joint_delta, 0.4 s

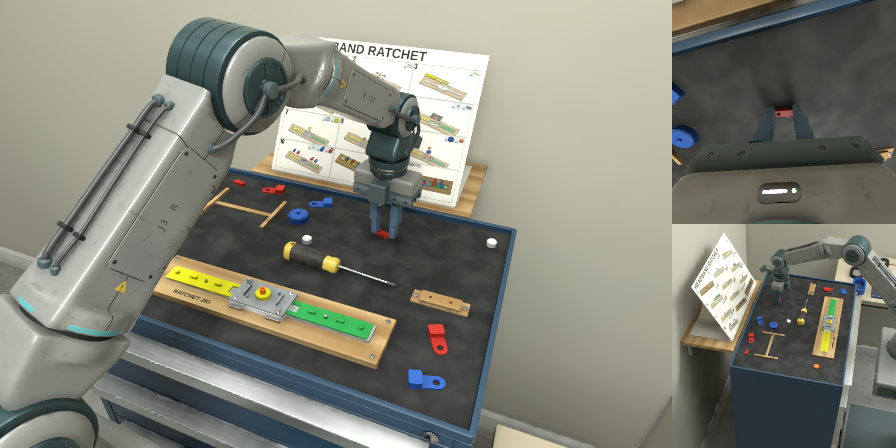R joints 14 45 3 75 -3 60 -6, 662 -136 20, 0 -1 -100, -9 -100 1, 25. Torso joints 551. Base. Camera -39 -368 538, 74 35 -57, 43 -90 0

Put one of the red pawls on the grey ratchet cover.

R467382454634539480684475 B500500500
